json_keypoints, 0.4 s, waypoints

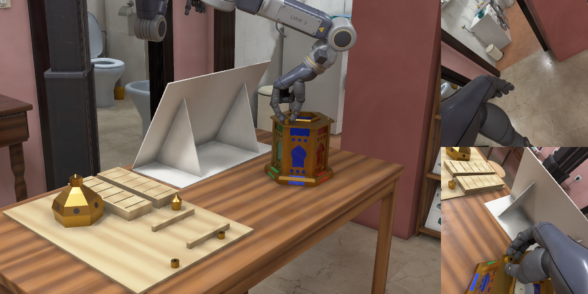R 488 -309 178, 0 0 -100, -94 35 0, 10, tips 14 34 125, 24 60 126, 7 58 126, -10 40 66, -21 39 59. L 243 549 355, 0 0 -100, -50 -86 0, 96, tips 15 12 123, 21 -106 124, 4 -106 125, -13 -107 122, -28 -104 102. Base. Camera 283 -1621 553, 3 94 -33, 100 -3 1
{"right": {"points": [488.0, -309.0, 298.0, 502.2, -314.7, 178.0, 474.0, -304.1, 178.0], "thumb": [14.4, 33.6, 125.2], "index": [23.9, 59.7, 125.5], "middle": [6.5, 57.9, 125.6], "ring": [-9.6, 40.2, 65.8], "little": [-21.1, 39.1, 59.2]}, "left": {"points": [243.6, 548.8, 474.9, 214.1, 498.6, 355.0, 272.5, 598.8, 354.8], "thumb": [15.1, 12.0, 123.1], "index": [21.1, -105.7, 124.2], "middle": [4.0, -106.2, 125.3], "ring": [-12.5, -106.9, 121.5], "little": [-28.1, -104.4, 102.2]}, "base": [0.0, 0.0, 0.000]}

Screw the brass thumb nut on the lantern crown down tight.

{"right": {"points": [488.3, -309.3, 296.7, 497.5, -313.9, 176.7, 479.3, -305.7, 176.7], "thumb": [16.4, 46.8, 120.6], "index": [22.8, 54.1, 123.2], "middle": [6.0, 53.3, 122.6], "ring": [-9.6, 40.2, 61.1], "little": [-20.2, 39.1, 55.8]}, "left": {"points": [243.7, 548.5, 475.0, 214.2, 498.3, 355.1, 272.6, 598.5, 354.9]}, "base": [0.1, 0.0, 0.000]}
